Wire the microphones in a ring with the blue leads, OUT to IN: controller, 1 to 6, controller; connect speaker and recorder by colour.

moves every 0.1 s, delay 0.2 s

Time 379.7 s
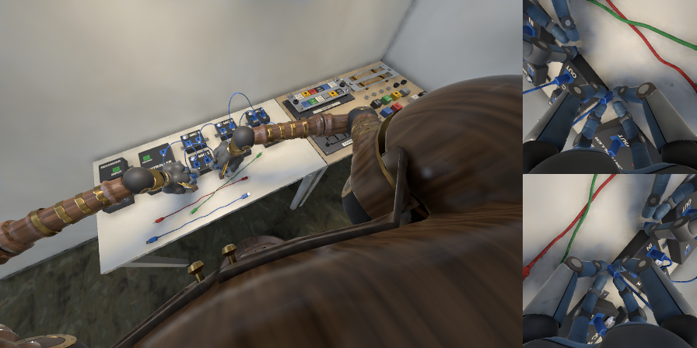C561 R449681360451587511457465584024t500478679i522500679m500522679r478500679e587615365 L418681344517586548546536419025t500522679i522500679m500478679r478500679e335596238

R512481501500496499500t500505500i499501499m501498499r505500500 L503481496500505501500t500495500i498499499m501501499r505500500
R518471504501491499500i500501500m500499500 L508470499500509501500i499500499m501500500
R522461508501486499500t500505500r506500500e520452513 L514461503500514500500t500495500m501500500r505500500e495456518
R523454511501483498500t500500499i495501498m501495498r503500498e520441513 L518455509500518500500t500499499i495499498m501504498r502500498e495446527
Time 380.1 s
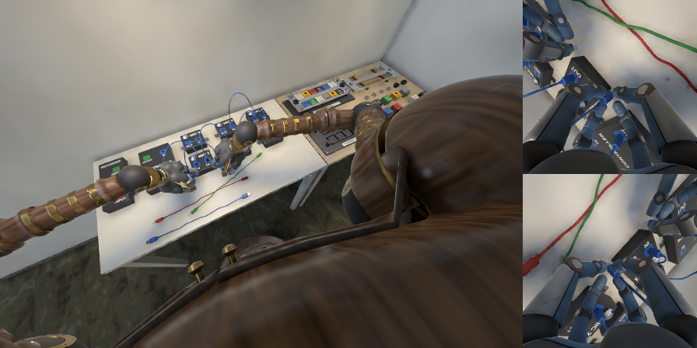C561 R452677360452587510454466582023t500479679i522499679m500522679r479500679e589611366 L418677343518586547543536417024t500521679i522500679m499478679r479500679e334592238

R523450514501481498500t500502498i491501496m501491496r505500496e520440509 L520451513501520500500t500498497i491499496m501508496r505500496e499445528
R521449516501481499500e518445504 L520449514502520500500m501508496e502448525
R519448516500481500500 L518449514503519499500
R516448516500482500500 L517449515503518499500
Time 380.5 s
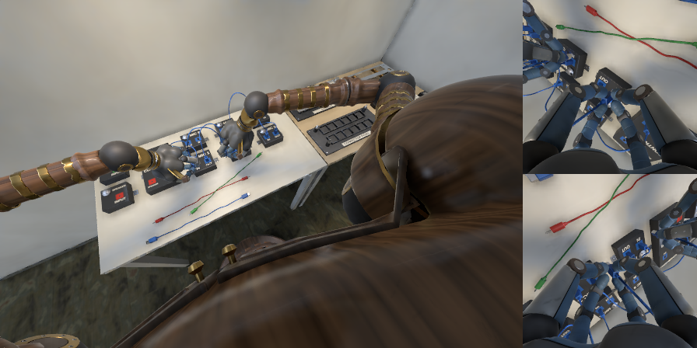C561 R463655365453588499433465565016t500484677i521498678m498520678r486500676e599588370 L426655347530586541518537409017t500516677i520502678m498479678r485500676e332571247

R512452519500484501500 L513453518503516499500e507474516
R505461525500487501500 L506462524503513498500e506486514
R496472532500491501500 L497473531502509498500e505499514
R485484539500495501500e477496513 L486485539501505499500e506508518
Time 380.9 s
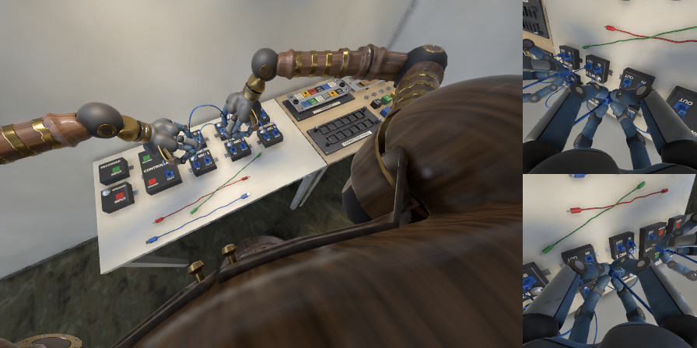C561 R469633373454588487419464546014t500485677i520497678m497519678r487500676e605571370 L433633355540584536494541409016t500515676i519503678m498480678r486500676e334554255

R478493545e470499516 L479494545e507514521
R475497548e465502517 L475498548501501500500e508515522
R475500547501500500500e463504516 L475500547e512515526
R477503545e463505515 L476503545e511515525
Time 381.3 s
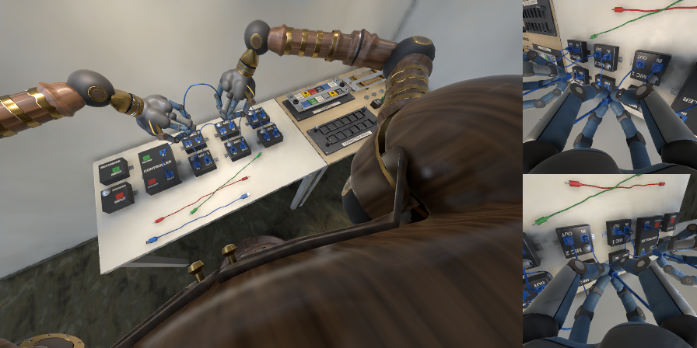C561 R463628389454587484416464541014t500485677i520497678m497519678r487500676e597568374 L428628370544583533488542410016t500515676i519503678m498480678r486500676e337555262

R480510540e466508512 L479510539e512517524
R484522531e471515508 L484521531e510521522
R489535521e478521505 L489534521e510525516
R493546512e484526501 L493546512e507530511
